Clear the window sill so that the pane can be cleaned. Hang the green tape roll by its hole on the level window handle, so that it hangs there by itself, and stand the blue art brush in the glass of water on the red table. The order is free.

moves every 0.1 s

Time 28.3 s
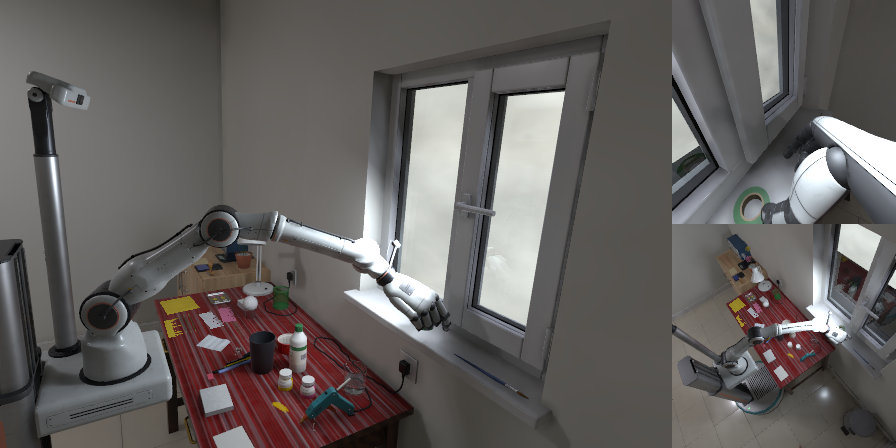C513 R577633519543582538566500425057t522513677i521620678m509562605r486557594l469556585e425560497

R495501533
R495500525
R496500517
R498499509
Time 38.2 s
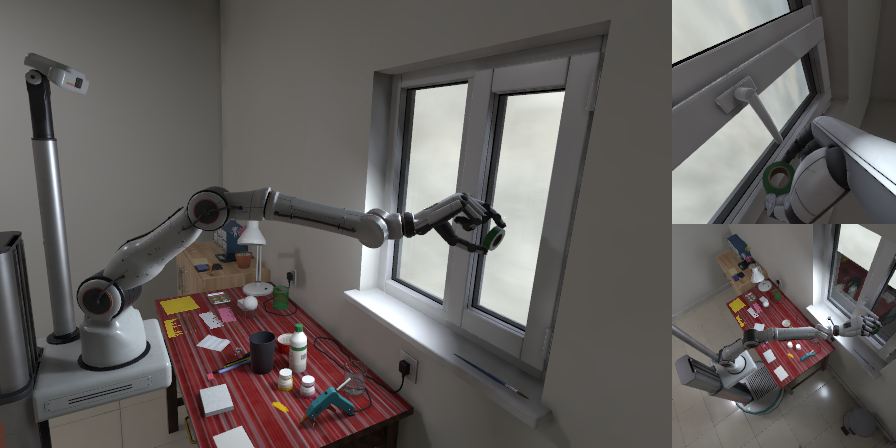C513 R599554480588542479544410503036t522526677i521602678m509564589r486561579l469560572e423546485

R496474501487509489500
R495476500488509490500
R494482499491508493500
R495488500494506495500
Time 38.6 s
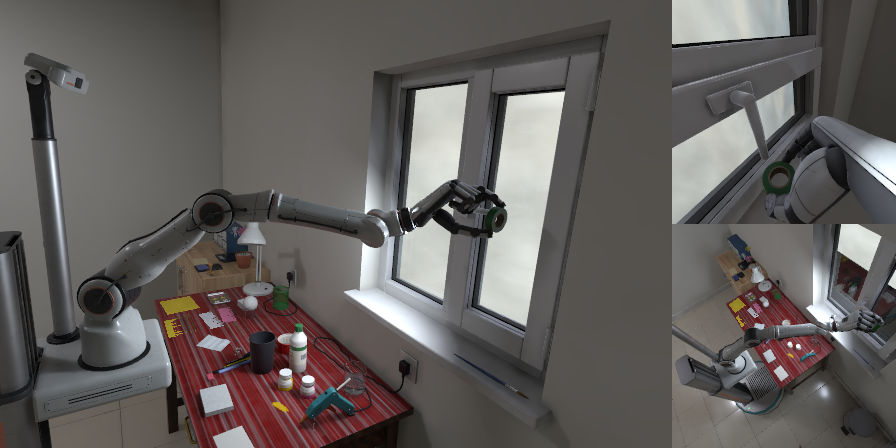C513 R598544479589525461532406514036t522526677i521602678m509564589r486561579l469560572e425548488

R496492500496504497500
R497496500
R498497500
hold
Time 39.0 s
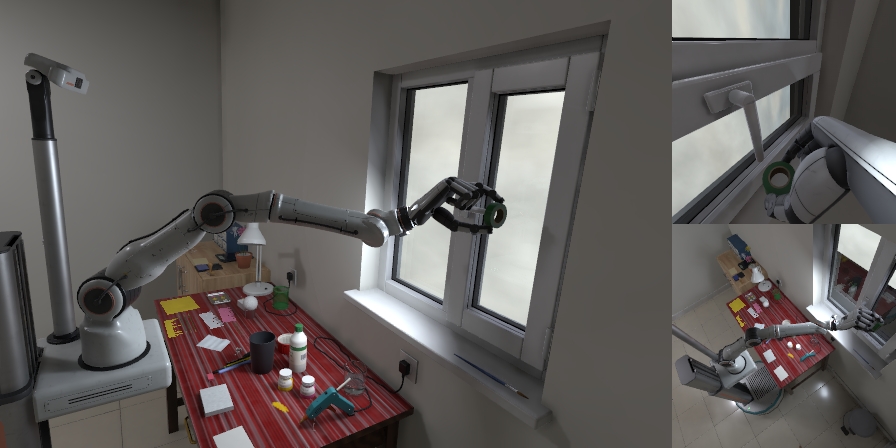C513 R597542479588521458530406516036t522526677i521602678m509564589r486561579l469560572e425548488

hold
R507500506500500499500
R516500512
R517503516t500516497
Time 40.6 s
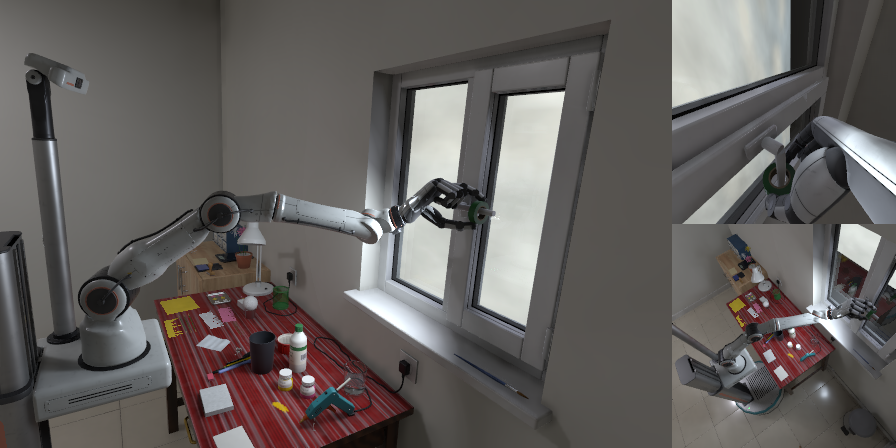C513 R595544500589520458529406517036t522526676i521602678m509564589r486561579l469560572e425550497

hold
Ri502486498
Rt501510500i501494500
Rt500497502i500509502m500499504r500500502l501499501
Rt501479502i500531501m500498510r500498506l501498503
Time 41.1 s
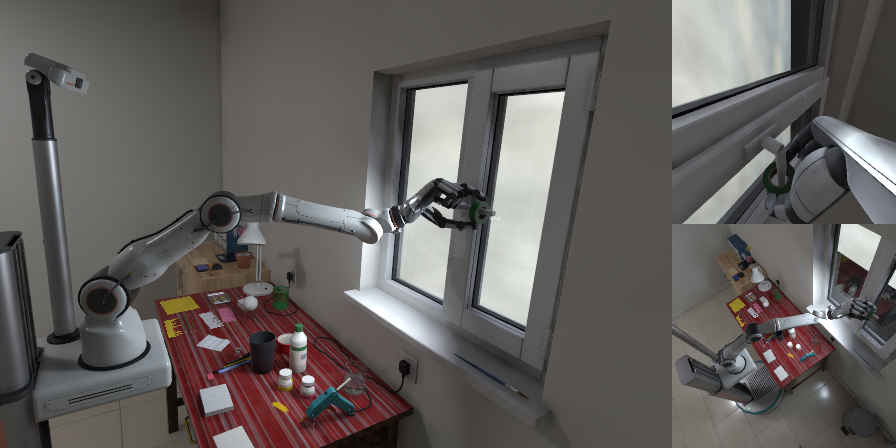C513 R595544500589520458529406517037t522527678i521605679m509564590r486561580l469560572e425550497

Rt500467500i500536499m500499510r500497510l501498504
Rt500467497i501527497m500500509r500498506l501498505
Rt500480497i501515497m500500507l501498509
Rt499489498i500509498r500500503
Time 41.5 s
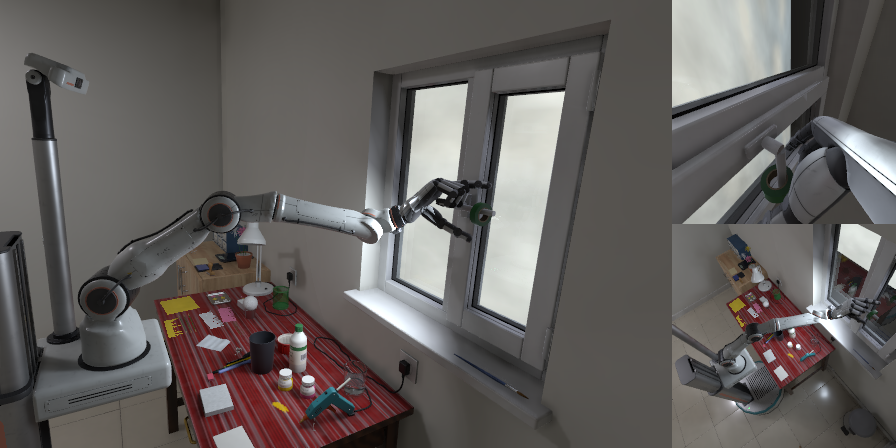C513 R595544500589520458529406517093t522489676i522643678m509562603r486558588l470556580e425550497

Rl500499505
Rr500500503
Rt500499500r500500503
hold
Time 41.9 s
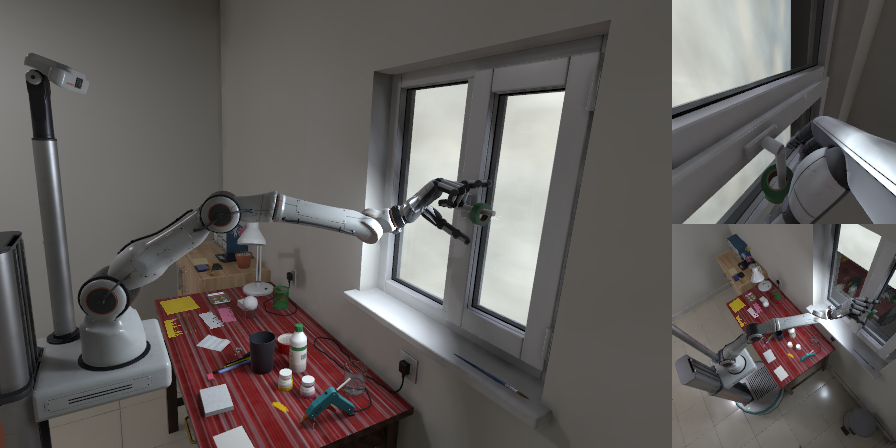C513 R595544500589520458529406517099t521484675i522647677m509562605r486558592l469555585e425550497

Rr500499502
R496498499t500508501i500496501
R487497493499500502500t500512501i500491501
R478498486497499504500t500512501i500488501
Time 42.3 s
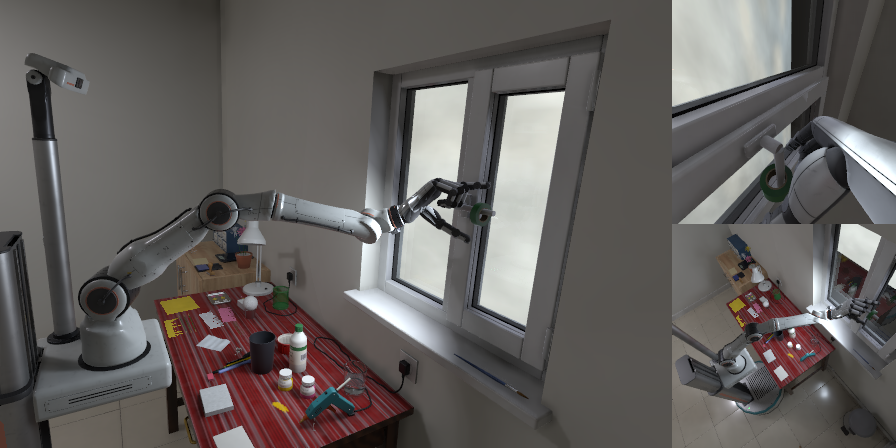C513 R594544499588521458530406518088t521492676i522641679m509562605r486557594l470555585e423547496

R471504480496497507500t500512500i500490499
R472517477495497511500t500513500i500490499
R482531477493497513500t500512500i500489500
R492542481493497513500t500513500i500487500
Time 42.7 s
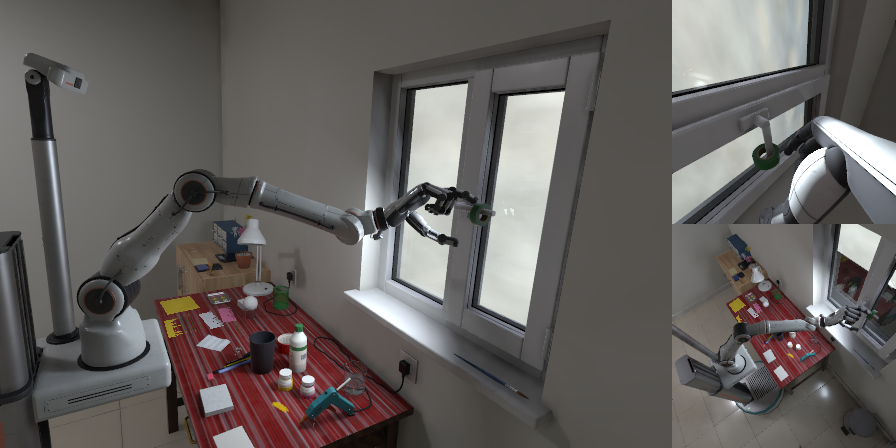C513 R583551490587528460541413528065t521508677i522626678m509562605r486557594l470555585e412535490

R499549484494497512500t500505500i500495500
R501548485494497512500t500510500i500490500m500500498r500501498l501500499
R501547486494496512500t501525498i501475498m500499495r500500496l501501496
R501546486494496511500t499500500i500498500m500500501r500500501l501500500
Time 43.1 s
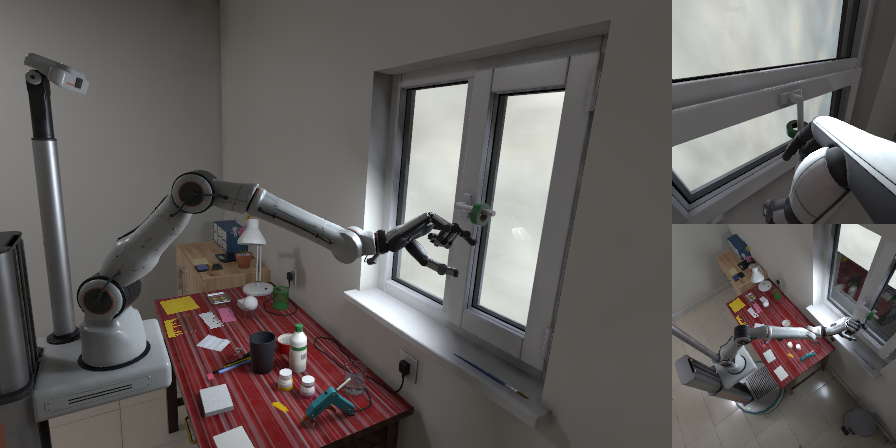C513 R583574484583539460554425539039t522524676i522608678m509562603r486557592l470556583e413536486

R501547486494497511500t500499500i500501500r500500502l500500501
R501547486494497511500t499490501i499510501l500500502
R501547487494496511500t500497500l500500501
R502546488494497511500
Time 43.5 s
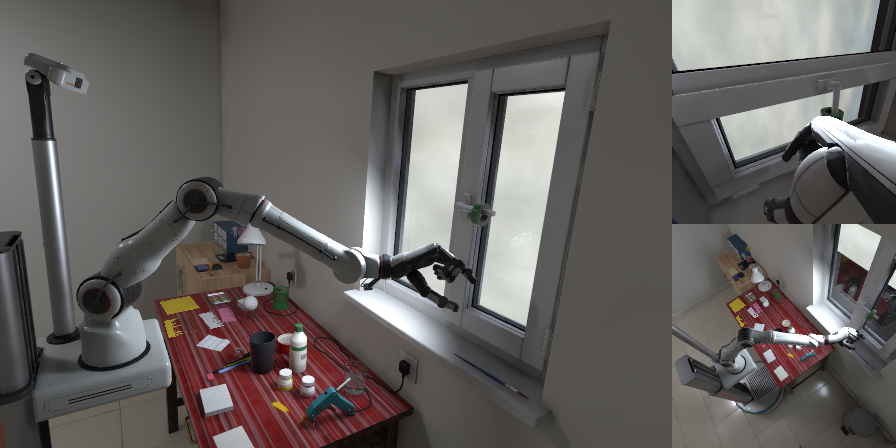C513 R584596477578548460563439549046t521520677i521612678m509562606r486557594l470556584e418540483

R504547490494497511500
R506546494494497511500
R506542496495497510500
R506534499496497508500
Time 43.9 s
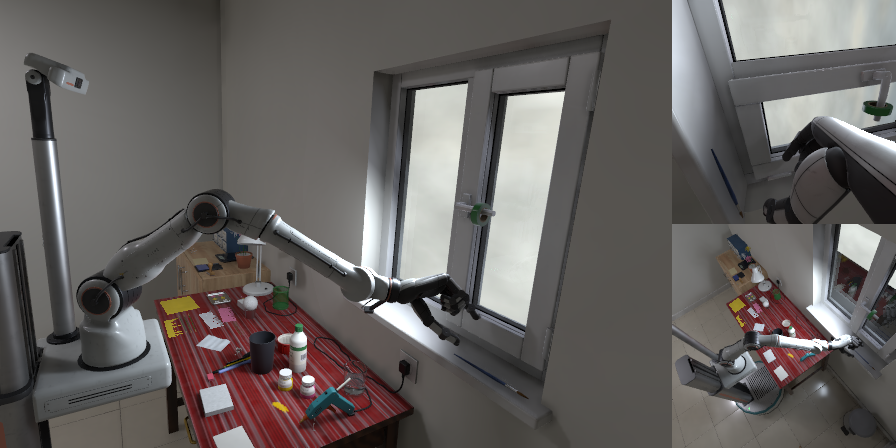C513 R587617474571557458569456557047t521519677i521613678m509562606r486557594l470555585e425548481

R504525501497498506500
R503517502498499503500
R501508502499499501500
R499503501
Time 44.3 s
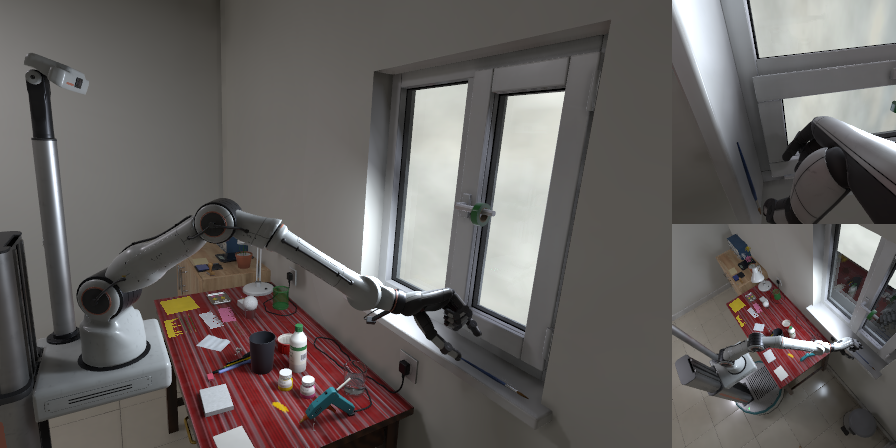C513 R589627474568560457571462560047t521519677i521613678m509562606r486557594l470555585e429553481

R499498501500500500500
hold
hold
hold
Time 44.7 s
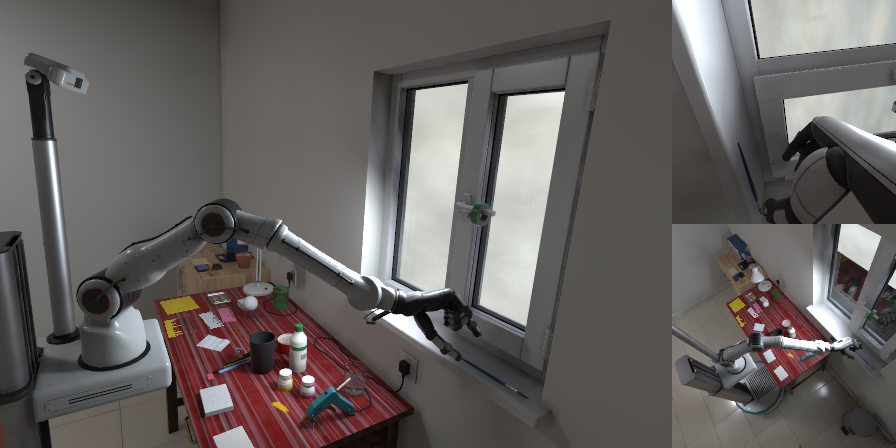C513 R589627475568560457571462560047t521519677i521613678m509562606r486557594l470555585e429553481

R500510500
R501523501
R503532502500499500500
R503532502
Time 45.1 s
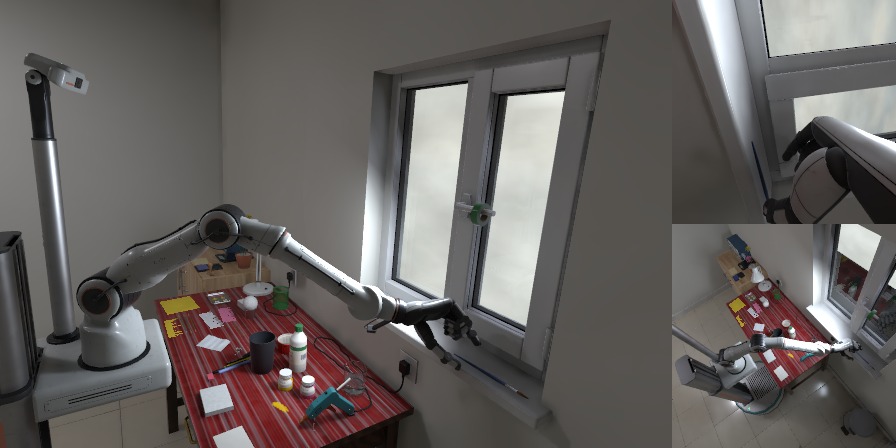C513 R590635475568560458571463560047t521519677i521613678m509562606r486557594l470555585e432557481

R502527501
R501519501
R500508501
R499503501
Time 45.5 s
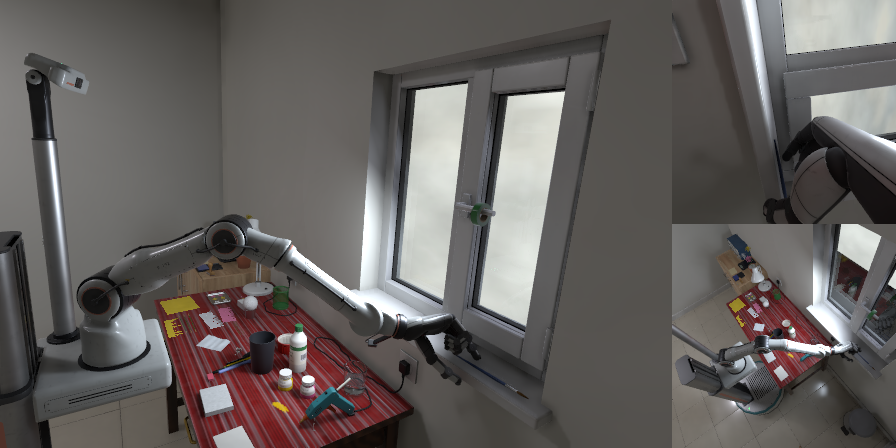C513 R591645475568560458570462560047t521519677i521613678m509562606r486557594l470555585e435563481

hold
hold
hold
R498500500
R498502500
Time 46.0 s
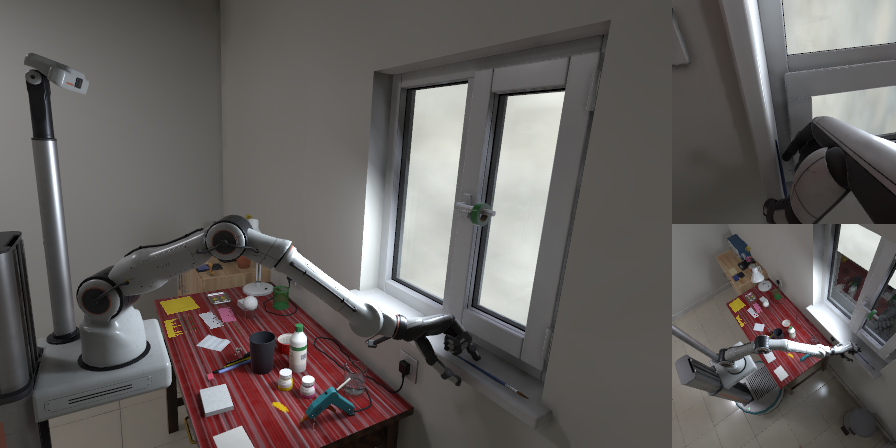C513 R591645476568560458570462560047t521519677i521613678m509562606r486557594l470555585e435563481

R498504500
R499504501499500500500
R499503501
R499503501
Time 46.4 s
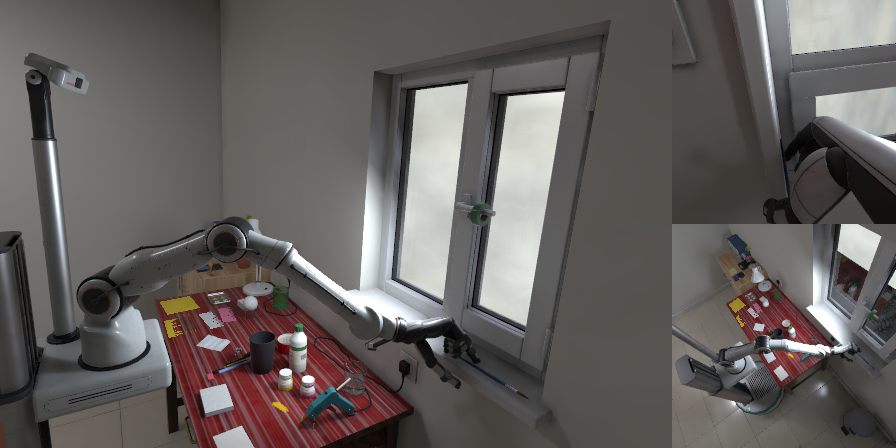C513 R591647476568559457570463561047t521519677i521613678m509562606r486557594l470555585e436564481

R498504500
R499498500
hold
R499498500i501500500
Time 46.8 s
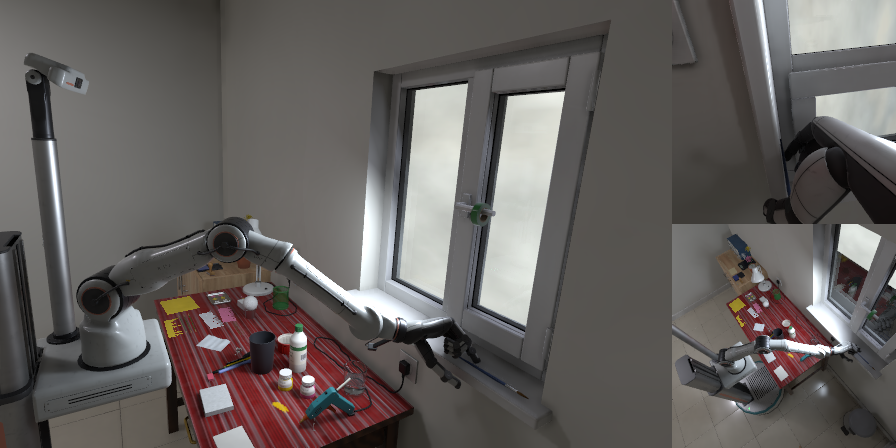C513 R591647476568559457570463561048t521519677i521614678m509562606r486557594l470555585e436564481

hold
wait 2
R496499499
R493499497i501499499
R490499495
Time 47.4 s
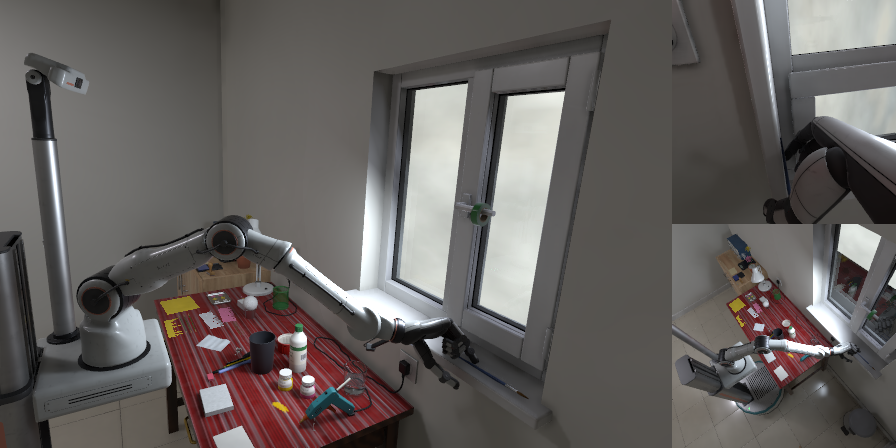C513 R590647475568559457570463561048t521519677i522614678m509562606r486557594l470555585e435563481

R488499494
R486499493
R487499493
R487499493i500498501
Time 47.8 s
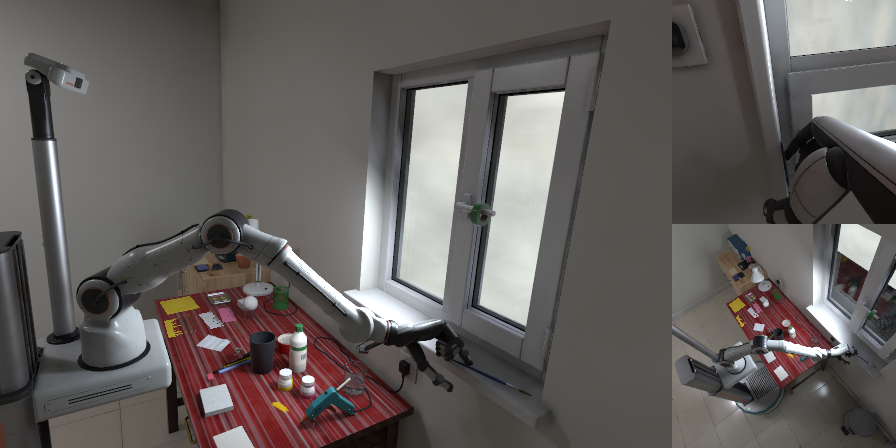C513 R584647472569559458570462561048t521519677i522614677m509562606r486557594l470555585e433559480

R487499493
R487499493
R488499494i500498500
R490499495
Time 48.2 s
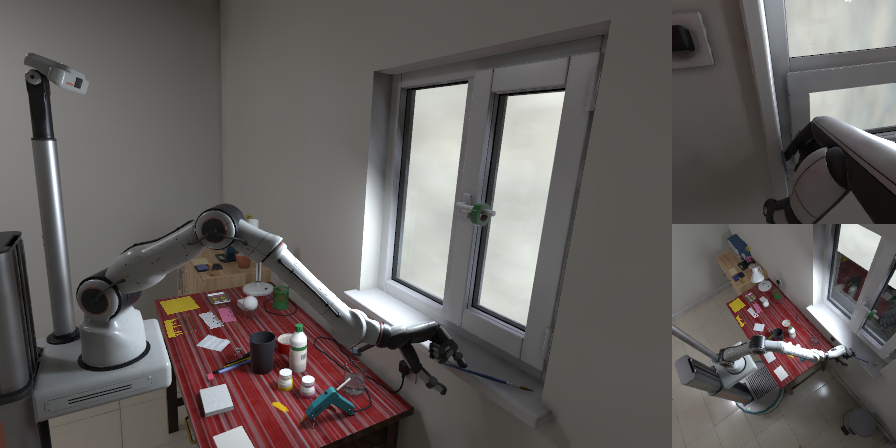C513 R579647469569559458570463561048t521519677i521614678m509562606r486557594l470555585e430556478

R492499496
R495499498
R497499499
hold
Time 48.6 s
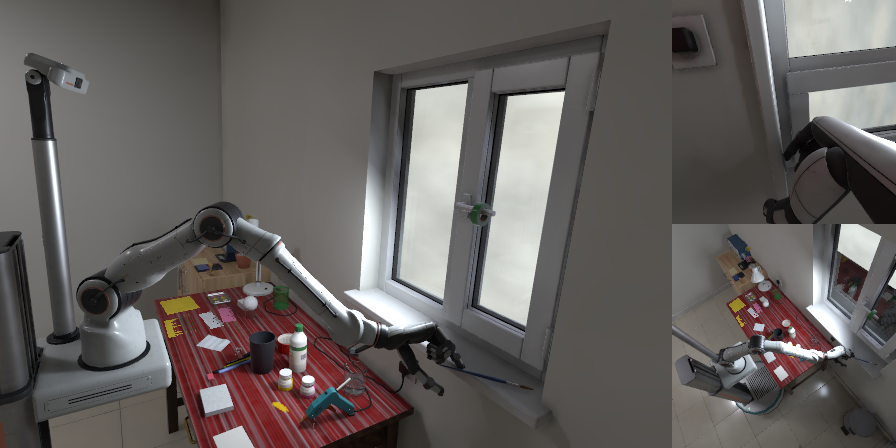C513 R578647468568559458570463561048t521519677i521614678m509562606r486557594l470555585e430554478

hold
hold
R501499499503497498500t501504496i500495492
R504500498506495495500t500506491
R506501498508494494500i500496491
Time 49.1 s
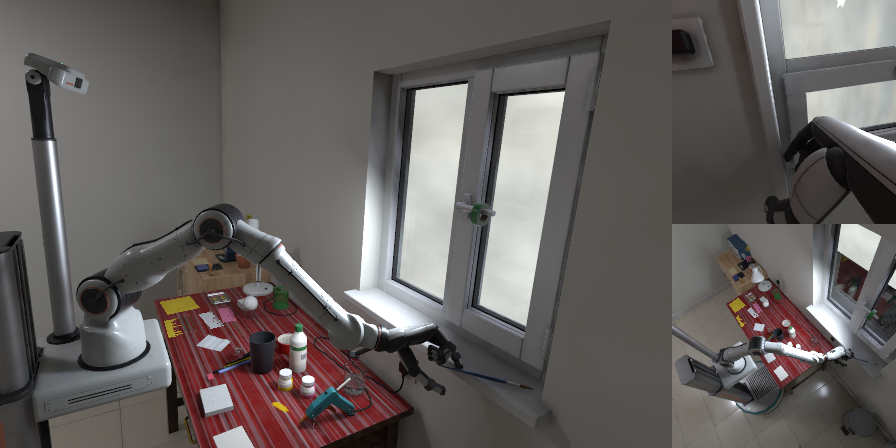C513 R579647467572559463567458561040t522524672i521608671m509562606r486557594l470555585e430556476

R508500499509492493500t500500498i501496491
R507500498509492493500t500497504i501496491
R507500499510492492500t500501498i501496491
R507499500510492492500t501506488i501496494
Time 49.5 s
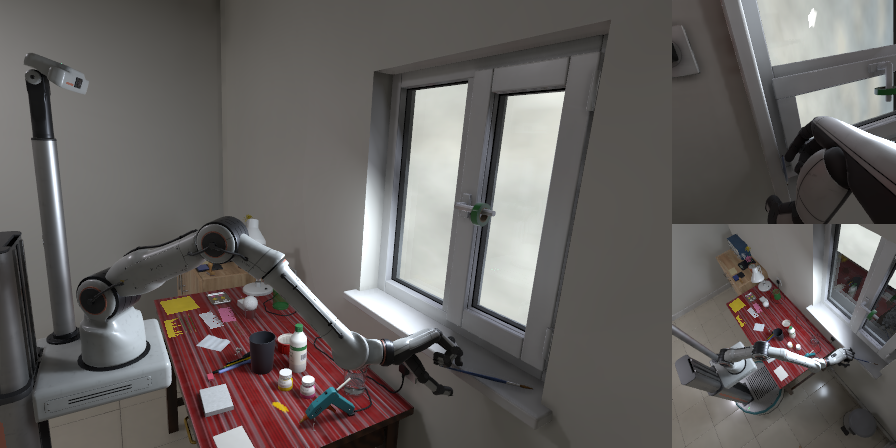C513 R583648468581555480555443561038t522524671i523603660m509562606r486557594l470555585e434563470

R507499500509492493500i501496497
R507498500509492492500t501504491i501496499
R507498501509492492500t501504494i501495500
R506498501510492492500i501495500
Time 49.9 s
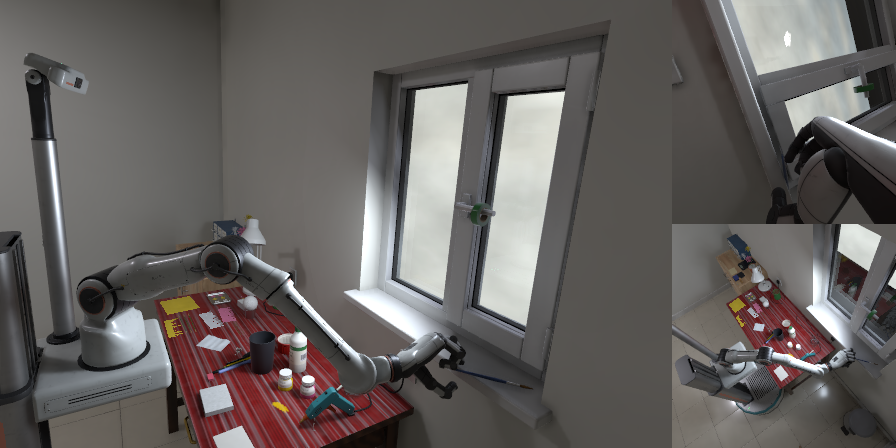C513 R587647470587549497541429558027t523531657i524597657m509562606r486557594l470555585e438574466

R505497501509493492500t500503498i500495500
R504498502507494494500t500503500i500495500
R503498502505495495500t501504500i500495500
R501498500503497497500t501506500i500495500
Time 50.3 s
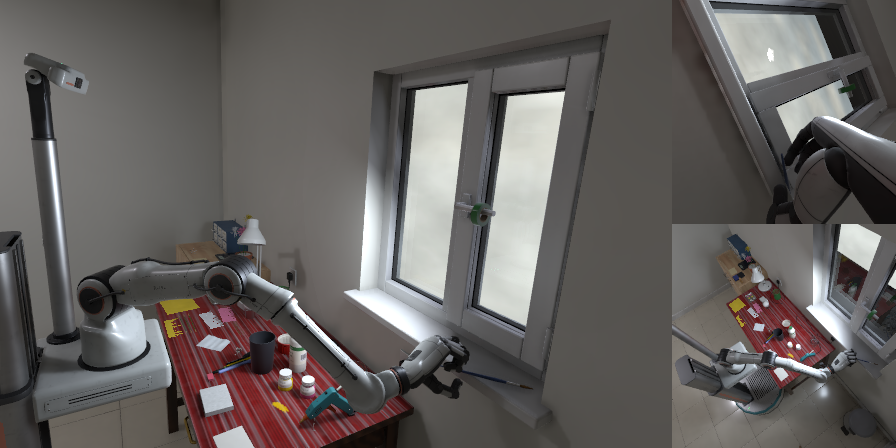C513 R590646471591541511530420552020t523536655i524591657m509562606r486557594l470555585e441585463

Rt501505500i501494500
R499497501t501504500i501494500
Rt501503500i501494500
Rt500504500i500494500
